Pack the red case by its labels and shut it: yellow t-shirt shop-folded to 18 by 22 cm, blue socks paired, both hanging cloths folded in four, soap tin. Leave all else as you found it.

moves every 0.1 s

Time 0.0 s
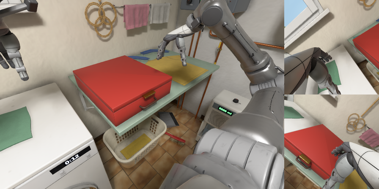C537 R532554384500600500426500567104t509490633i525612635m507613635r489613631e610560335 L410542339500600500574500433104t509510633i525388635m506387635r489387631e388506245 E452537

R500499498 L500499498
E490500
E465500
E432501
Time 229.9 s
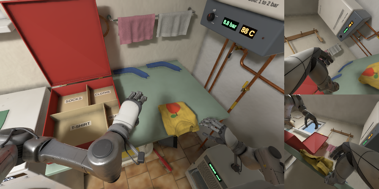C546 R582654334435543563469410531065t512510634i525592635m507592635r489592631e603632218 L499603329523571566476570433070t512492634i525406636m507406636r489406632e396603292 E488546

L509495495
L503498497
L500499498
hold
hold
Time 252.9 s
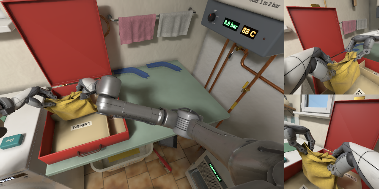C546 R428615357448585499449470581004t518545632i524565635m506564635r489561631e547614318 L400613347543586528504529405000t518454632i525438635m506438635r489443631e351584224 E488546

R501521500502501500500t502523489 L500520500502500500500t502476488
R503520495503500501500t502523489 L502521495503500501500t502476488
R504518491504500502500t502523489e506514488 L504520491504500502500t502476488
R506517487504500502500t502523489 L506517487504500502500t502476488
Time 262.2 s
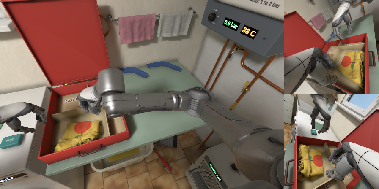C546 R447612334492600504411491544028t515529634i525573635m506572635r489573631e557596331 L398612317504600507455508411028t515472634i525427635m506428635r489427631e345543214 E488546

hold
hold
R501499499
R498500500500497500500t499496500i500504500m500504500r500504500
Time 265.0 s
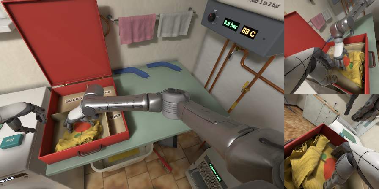C546 R422651337497600499403497475091t510497633i525604635m506604635r489605631e534595329 L398612317504600507455508411028t515472634i525427635m506428635r489427631e345544214 E488546

R497499510500497500500
R496498510500497500500
R496498511501497500500
R497499511501497500500
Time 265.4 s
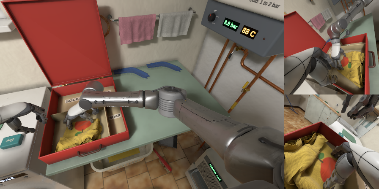C546 R421651342497600499404497471091t510497634i525604635m506604635r489605631e530592329 L398612317504600507455508411028t515472634i525427635m506428635r489427631e345544214 E488546

R497499510500498500500
R497499510500498500500
R497499511500497500500
R498499508
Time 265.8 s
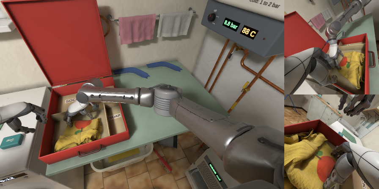C546 R419651347497600499406497467091t510497634i525604635m506604635r489605631e525589329 L398612317504600507455508411028t515472634i525427635m506428635r489427631e345543214 E488546

hold
R501498500
hold
hold
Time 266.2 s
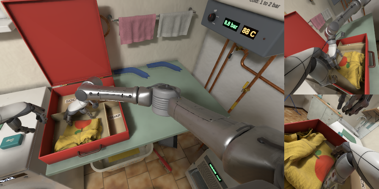C546 R418651348497600499406497467091t510497634i525604635m506604635r489605631e524589328 L398612317504600507455508411028t515472634i525427635m506428635r489427631e346543214 E488546

hold
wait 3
R502490497500502500500
R502481495500505500500
R504482490500508500500e513496507
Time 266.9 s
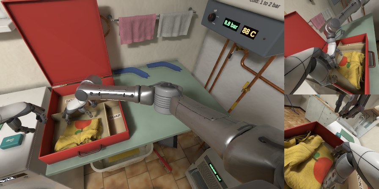C546 R419646346497600499404497472091t510497634i525604635m506604635r489605631e526588330 L398612317504600507455508411028t515472634i525427635m506428635r489427631e346543214 E488546

R506489484500511500500e516502505
R507495481500511501500e516509501
R507500482500510501500e512512498
R505504486500508500500
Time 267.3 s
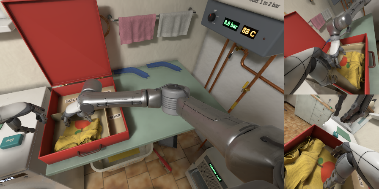C546 R421645339497600500401497487091t510497634i525604635m506604635r489605631e533591331 L398612317504600507455508411028t515472634i525427635m506428635r489427631e345543214 E488546

R503506491500505500500
R502504495
hold
R501499500500500500500
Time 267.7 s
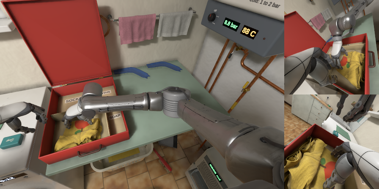C546 R421646338497600500401497490091t510497634i525604635m506604635r489605631e535593330 L398612317504600507455508411028t515472634i525427635m506428635r489427631e346543214 E488546

hold
R501499499
R501503499
R501507500
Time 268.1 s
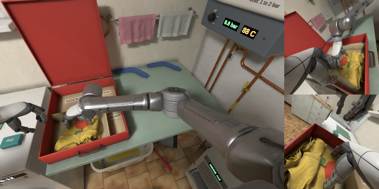C546 R421647338497600500401497490091t510497634i525604635m506604635r489605631e534594329 L398612317504600507455508411028t515472634i525427635m506428635r489427631e345543214 E488546

R501508500
R502509500500501500500
R502509500
R501508499
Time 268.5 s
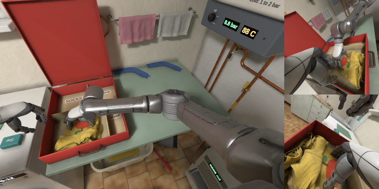C546 R421651338497600500400497491091t510498634i525604635m506604635r489605631e534596328 L398612317504600507455508411028t515472634i525427635m506428635r489427631e345543214 E488546

Rt500500499
R501501500
R500501503500498500500
R498501506500496500500
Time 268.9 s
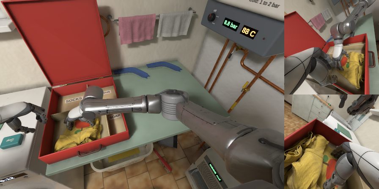C546 R421652339498600500401498489092t510497633i525604635m506604635r489605631e533595328 L398612317504600507455508411028t515472634i525427635m506428635r489427631e345543214 E488546

R497500508500495500500
R498500509500495500500
R498500509500495500500
R498500508500496500500t500501501m500501501
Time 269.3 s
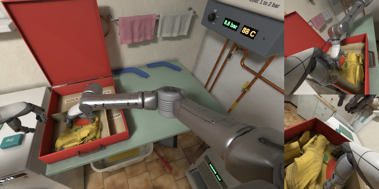C546 R419652343498600499402498482092t510497633i525604635m506604635r489605631e529592329 L398612317504600507455508411028t515472634i525427635m506428635r489427631e345543214 E488546

hold
R501499501500499501500t500502501
R501499500
hold
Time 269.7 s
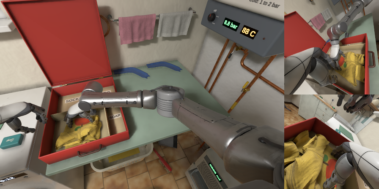C546 R419652344498600499402498480091t510498634i525604635m506605636r489605631e528591329 L398612317504600507455508411028t515472634i525427635m506428635r489427631e345543214 E488546

hold
R501500499t500501500
Rm500500499
hold
hold
Rt500501500
hold
hold
hold
hold
hold
hold
Rm500500501
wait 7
Rm500500499
hold
hold
Rm500501500
hold
hold
hold
hold
hold
Rm500500501
hold
hold
hold
Rt500502500
hold
hold
Rm500500499
hold
hold
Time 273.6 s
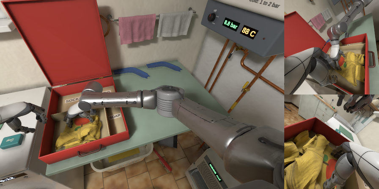C546 R419652344498600499402498480091t510498633i525604635m507605635r489605631e528591329 L398612317504600507455508411028t515472634i525427635m506428635r489427631e345543214 E488546

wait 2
Rt500501501
hold
Rm499500501
Rt500501500
hold
R501501499i500499500m500499500r500499500
R501502500t500506501i500496501m500498500r500495500
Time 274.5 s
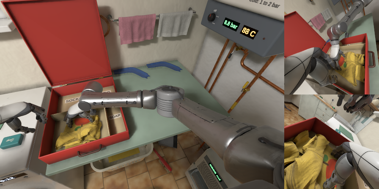C546 R419652344498600499402498480091t510497634i525604635m506605636r489605631e528591329 L398612317504600507455508411028t515472634i525427635m506428635r489427631e345543214 E488546

R500501504500498500500t500509501i499494501m500496500r500494500
R498501507500496500500t500507501i500496501m500497500r500495500
R498501508500496501500t500503501i500498500m500499500
R498501508500496501500t499501500r500498500
